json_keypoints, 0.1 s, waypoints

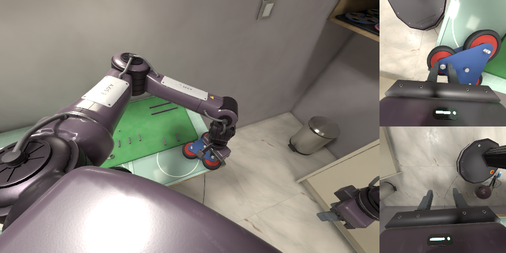R 371 -290 974, 0 1 -100, -82 57 0, 50. L 413 88 858, 0 0 -100, 42 91 0, 21. Base. Head 30 54. Camera 119 35 1476, 51 30 -81, 50 -87 0
{"right": {"points": [371.0, -291.4, 1093.8, 399.8, -310.6, 973.6, 342.2, -270.4, 973.9]}, "left": {"points": [412.7, 87.6, 977.9, 421.6, 106.5, 857.9, 404.6, 69.2, 857.8]}, "base": [0.0, 0.0, 0.000], "head": [0.525, 0.943]}

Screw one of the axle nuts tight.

{"right": {"points": [371.7, -290.5, 1093.8, 400.2, -309.8, 973.6, 342.1, -270.5, 974.0]}, "left": {"points": [413.0, 88.1, 977.3, 416.4, 98.0, 857.4, 409.9, 79.0, 857.3]}, "base": [-0.2, 0.6, -0.001], "head": [0.523, 0.942]}
